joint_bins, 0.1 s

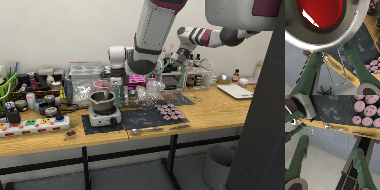R joints 47 -12 45 35 -95 42, 454 34 205, -32 54 -78, -41 -82 -40, 100. L joints 23 7 67 12 -90 69, 445 266 118, -3 -7 -100, 91 -43 0, 50. Torso joints 938. Camera -333 386 506, 88 -25 -41, -26 -97 4

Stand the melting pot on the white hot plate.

128 128 129 128 128 128 255 125 128 138 129 123 129 166 128
